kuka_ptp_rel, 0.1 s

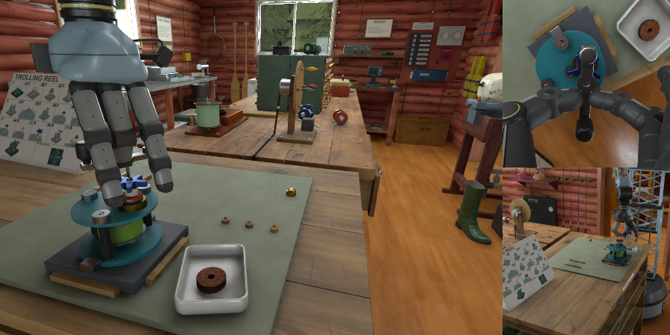R joints 15 73 29 79 -47 41 -110, 828 37 1080, 1 -1 -100, -80 60 -1, 6, tips 0 -16 158, 30 95 176, 0 13 160, -30 98 175. Torso joints 935. Camera 551 377 1223, 21 -91 -35, -97 -23 1

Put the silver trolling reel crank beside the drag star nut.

PTP_REL {A1 0.00, A2 0.09, A3 -0.04, A4 -0.07, A5 -0.03, A6 -0.05, A7 -0.02}
GRIP(0.0)
